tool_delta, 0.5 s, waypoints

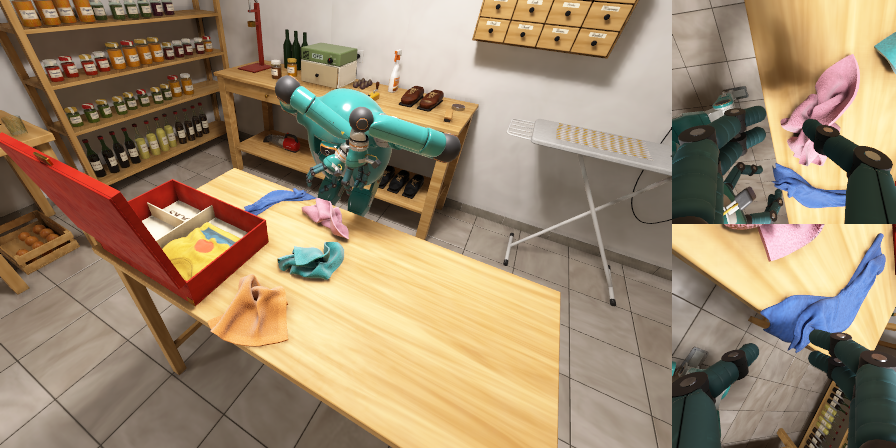R -44 675 1067, -60 79 -13, -77 -61 -16, 48, tips 0 -33 145, 12 32 147, -12 32 146. L 90 575 909, 0 100 1, -65 1 -76, 35, tips 0 27 145, 12 -25 147, -12 -26 147. Base. Camera 714, 3 63 78, 100 -5 0

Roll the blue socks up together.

R490504538479514485501t500499500i500500500m500500500 L500500500500500500499t500500500i500500500m500500500 B500500500
